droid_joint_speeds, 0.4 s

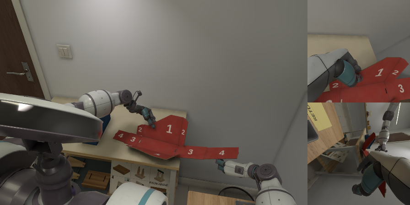R joints 30 52 -22 84 112 -52 -130, 713 -396 865, 73 18 -66, -16 98 9, 55, tips 22 21 153, 29 95 155, 6 96 154. L joints 77 28 -78 57 104 -52 38, 840 59 887, -39 -71 -58, -85 4 53, 0, tips 22 -47 152, 30 -64 154, 6 -64 154. Torso joints 541. Base. Camera -171 -314 1913, 74 27 -62, 34 -94 0

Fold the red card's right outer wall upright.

[0.24, 0.12, -0.15, 0.22, -0.03, -0.03, 0.79, 0.54, 0.000, 0.000, 0.000, 0.000, 0.000, 0.000, 0.000, 0.000, 0.000, -0.13, 0.28, -0.01, 0.57, -0.41, 0.70, 0.08, 1.00, 0.000, 0.000, 0.000, 0.000, 0.003, -0.004, 0.001, -0.003, 0.000, -0.001, 0.000, 0.000, 0.000]
